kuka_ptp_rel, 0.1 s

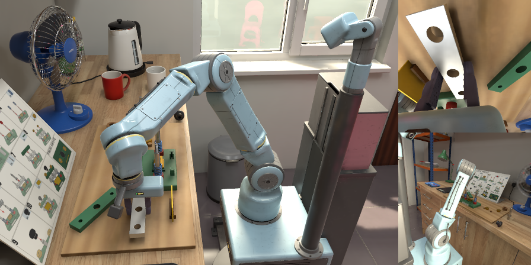R joints 1 24 50 90 -45 89 115, 461 271 47, 1 0 -100, 100 1 1, 33. Torso joints 327. Base. Camera 358 889 664, -8 -84 -54, -100 8 1

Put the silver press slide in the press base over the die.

PTP_REL {A1 -0.16, A2 -0.54, A3 0.43, A4 -3.48, A5 -1.67, A6 4.97, A7 -2.70}
GRIP(0.4)
SET_torso({t1 -0.8})
